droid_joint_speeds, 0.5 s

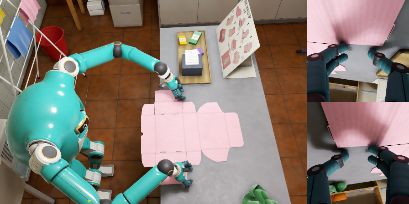R joints 73 54 -44 85 60 -69 -53, 667 -216 20, 46 16 -87, -11 99 12, 38, tips 0 -27 145, 12 28 147, -12 28 147. L joints 68 59 -41 90 58 -70 -49, 649 262 20, 48 -10 -87, 2 99 -10, 40, tips 0 29 145, 12 -28 147, -12 -28 146. Torso joints 425. Base. Camera 599 -674 1386, -7 54 -84, 100 2 -7

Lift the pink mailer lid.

[0.01, 0.04, 0.12, 0.03, 0.07, -0.04, 0.21, 0.65, 0.000, -0.003, 0.002, 0.000, 0.000, 0.000, 0.000, 0.000, 0.000, 0.05, 0.07, -0.02, 0.11, 0.04, -0.07, 0.11, 0.67, 0.000, 0.000, 0.000, 0.000, 0.000, 0.000, 0.000, 0.000, 0.000, 0.000, 0.000, -0.001, -0.001]
